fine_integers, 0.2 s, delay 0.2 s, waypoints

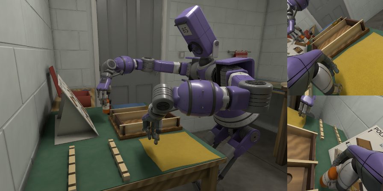R 678 -66 122, 1 0 -100, 41 91 0, 29, tips 15 22 124, 23 66 126, 6 66 125, -10 42 57. L 504 302 61, 0 0 -100, -10 99 0, 28, tips 15 -25 124, 23 -68 126, 6 -68 125, -10 -40 66. Base. Camera 697 925 395, -23 -94 -23, -97 23 1
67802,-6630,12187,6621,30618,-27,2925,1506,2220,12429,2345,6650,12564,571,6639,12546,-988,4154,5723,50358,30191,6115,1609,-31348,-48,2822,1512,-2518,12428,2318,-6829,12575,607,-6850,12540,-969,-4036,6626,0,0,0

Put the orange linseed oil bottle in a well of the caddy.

60515,-6777,18881,9201,30030,81,1497,1707,4478,11845,2182,5429,12230,559,5489,12124,-985,4163,5700,50333,30163,6142,1610,-31354,-56,2849,1519,-2464,12426,2287,-6831,12571,605,-6855,12537,-967,-3904,6635,53,36,0
